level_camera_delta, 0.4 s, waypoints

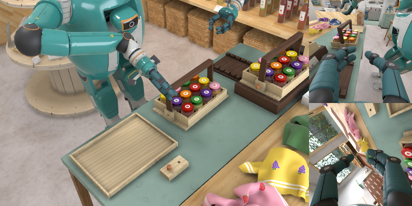R -6 700 862, 62 51 -59, 3 74 67, 30, tips 0 -25 145, 12 23 147, -12 23 147. L 209 756 1369, -63 24 -73, -76 1 65, 20, tips 0 19 145, 12 -18 147, -12 -18 147. Base. Camera 1711, -5 65 76, 100 8 0

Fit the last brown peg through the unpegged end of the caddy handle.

R489500394538522505501t500500500i500500500m500499500 L501496508500500500501t500500500i500500500m500500500 B500500500
